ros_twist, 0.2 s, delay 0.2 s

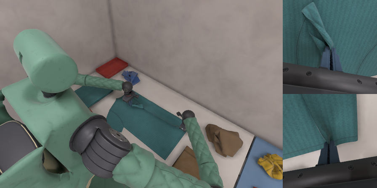R 696 -310 37, 13 0 -99, 99 0 13, 2. L 583 175 63, 1 -9 -100, -100 0 -1, 3. Base. Camera -3 -470 1124, 51 45 -73, 66 -75 0

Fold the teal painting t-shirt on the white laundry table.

right_twist: {linear: {x: 0.039, y: 0.001, z: 0.052}, angular: {x: 0.00, y: 0.06, z: 0.00}}
right_gripper: {position: 0.000}
left_twist: {linear: {x: 0.091, y: 0.010, z: 0.170}, angular: {x: -0.42, y: 0.00, z: 0.00}}
left_gripper: {position: 0.000}
cmd_vel: {linear: {x: 0.000, y: 0.000}, angular: {z: 0.00}}
